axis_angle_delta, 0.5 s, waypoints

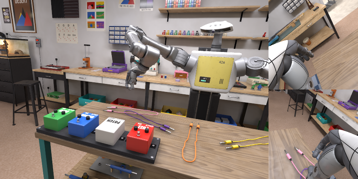R 507 -475 160, 17 -19 -97, -76 -65 -1, 12, tips 16 30 122, 18 71 124, 7 47 80, -10 43 71. L 559 377 287, 0 0 -100, -100 0 0, 104, tips 9 10 133, 25 -112 135, 6 -113 135, -11 -113 131. Base. Camera 1285 -189 382, -92 -30 -26, -32 95 5

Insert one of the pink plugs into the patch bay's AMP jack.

right position: -1.9 -8.6 -7.1; rotation: -0.10 -0.05 -0.99 27.2; gripper: 1.3; thumb: -0.1 0.0 -0.1; index: -0.1 0.1 -0.1; middle: 0.0 0.0 0.0; ring: 0.0 0.0 -0.1
left position: 0.0 -0.1 0.0; rotation: 0.90 -0.43 0.02 0.3
base: 0.0 0.0 0.0
